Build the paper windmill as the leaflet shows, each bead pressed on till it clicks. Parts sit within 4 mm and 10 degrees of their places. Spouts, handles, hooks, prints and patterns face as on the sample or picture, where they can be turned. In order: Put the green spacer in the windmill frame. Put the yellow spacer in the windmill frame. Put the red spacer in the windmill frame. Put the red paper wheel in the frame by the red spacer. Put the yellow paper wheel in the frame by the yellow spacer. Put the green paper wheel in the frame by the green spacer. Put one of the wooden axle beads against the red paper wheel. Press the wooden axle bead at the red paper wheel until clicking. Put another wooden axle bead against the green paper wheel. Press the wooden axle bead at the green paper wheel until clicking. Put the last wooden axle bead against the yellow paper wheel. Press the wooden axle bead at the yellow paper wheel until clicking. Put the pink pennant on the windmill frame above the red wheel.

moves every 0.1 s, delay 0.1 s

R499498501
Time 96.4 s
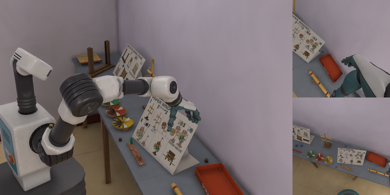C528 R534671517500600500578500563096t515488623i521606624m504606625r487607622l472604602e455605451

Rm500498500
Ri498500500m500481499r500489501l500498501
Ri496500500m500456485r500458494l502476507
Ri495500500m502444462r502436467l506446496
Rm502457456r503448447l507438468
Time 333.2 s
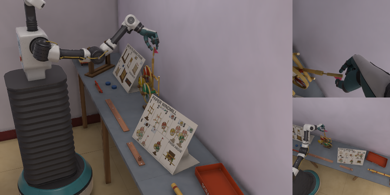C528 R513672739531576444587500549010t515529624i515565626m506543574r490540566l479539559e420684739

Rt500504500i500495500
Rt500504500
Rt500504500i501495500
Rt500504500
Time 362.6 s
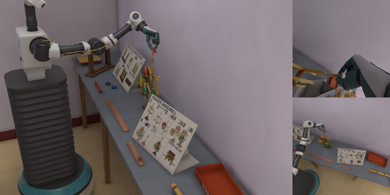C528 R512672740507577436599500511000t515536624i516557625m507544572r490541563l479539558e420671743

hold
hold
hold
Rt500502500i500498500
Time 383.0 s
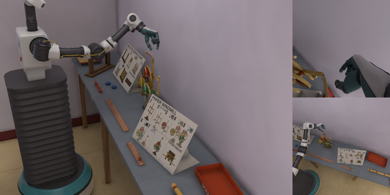C528 R513672740521577440594500533015t515526624i515567626m506544574r490540566l479539559e420679742

R499497501
hold
R500498501
hold
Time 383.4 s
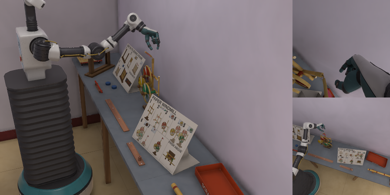C528 R514672741521577440594500533015t515526624i515567626m506544574r490540566l479539559e420678742

R500498501
hold
hold
hold
hold
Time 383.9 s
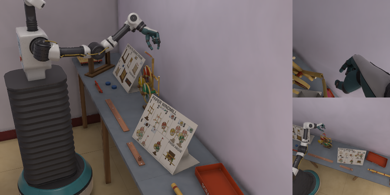C528 R514672741521577440594500533015t515526624i515567626m506544574r490540566l479539559e420677742

hold
R497498500
R496498500
R495498500
R495498499
R495498499
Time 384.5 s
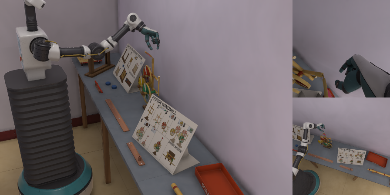C528 R513672740522577440594500533015t515526624i515567626m506544574r490540566l479539559e420678742

R496498499
R496498500
hold
hold
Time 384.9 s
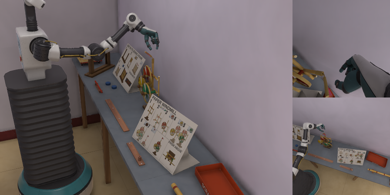C528 R512672740521577440594500533015t515526624i515567626m506544574r490540566l479539559e420679742

hold
R498492500
R498485500
R497478500
R495476499500501500500t500496500i500504500
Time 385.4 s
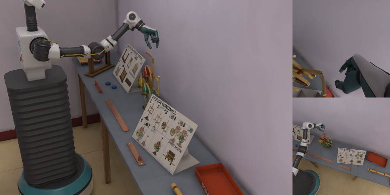C528 R512668740521577440594500533015t515526624i515567626m506544574r490540566l479539559e420678742

R488483496500503500500
R481494492500506500500
R472508488500509500500
R469516485500511500500
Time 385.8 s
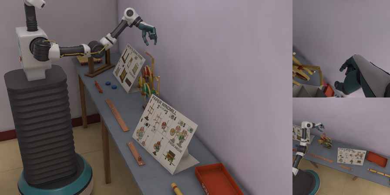C528 R507664737518577439596500528020t515522624i515571626m506544574r490540566l479539559e420676742

R475520489499510500500
R486519494499508500500
R497514499
R503510502500502500500
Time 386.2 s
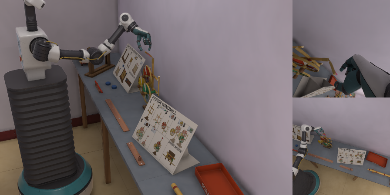C528 R499672734511577437599500516020t515522624i515571626m506544574r490540566l479539559e417687743

R504504502
hold
hold
hold
